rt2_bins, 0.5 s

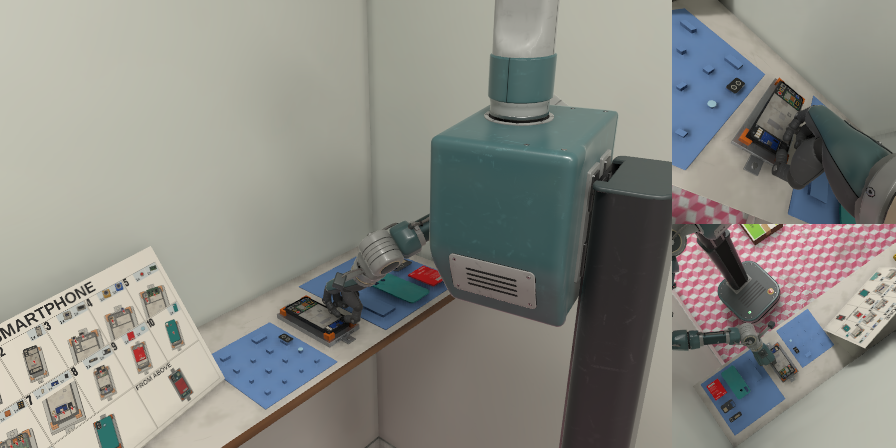R 484 -219 873, -1 -1 -100, 98 -18 0, 7, tips 18 31 106, 19 62 108, 6 44 65, -10 42 58, -22 41 52. Base. Camera -190 711 1630, 54 -74 -41, -82 -57 -5

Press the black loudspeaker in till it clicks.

0 128 128 134 128 128 128 236 127 128 128 127 129 128 128 127 133 128 127 132 128 128 130 128 128 128
